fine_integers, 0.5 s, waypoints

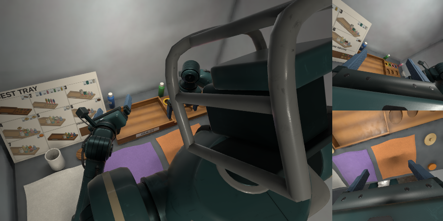R 433 -147 221, 0 0 -100, 0 -100 0, 110. L 460 122 332, 87 -43 -23, -25 -81 53, 110. Base. Camera -68 220 903, 58 -33 -74, -42 -90 8
43322,-14729,22086,-31405,-1,-15,11000,46013,12155,33173,20756,1252,14236,11000,0,0,0

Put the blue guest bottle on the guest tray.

43331,-14748,22074,-31405,1,-11,11000,46023,12133,33173,20756,1252,14234,11000,36,-11,434
